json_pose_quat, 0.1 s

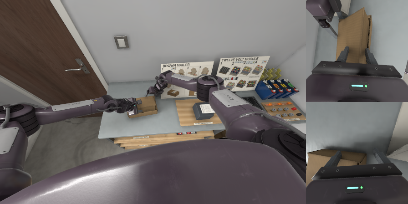R 630 -110 53, 20 34 -92, 6 -94 -34, 100. L 505 3 112, 33 -48 -82, -93 1 -38, 51. Base. Head -12 58. Camera 124 -14 779, 51 -11 -85, -21 -98 0
{"right": {"position": [0.630, -0.110, 0.053], "rotation": [0.173, -0.979, -0.011, -0.105], "gripper": 0.100}, "left": {"position": [0.505, 0.003, 0.112], "rotation": [0.038, 0.635, -0.711, 0.300], "gripper": 0.051}, "base": [0.000, 0.000, 0.000], "head": [-0.211, 1.012]}

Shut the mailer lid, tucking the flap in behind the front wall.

{"right": {"position": [0.629, -0.110, 0.053], "rotation": [0.172, -0.979, -0.012, -0.105]}, "left": {"position": [0.502, 0.004, 0.103], "rotation": [0.025, 0.630, -0.710, 0.314], "gripper": 0.058}}
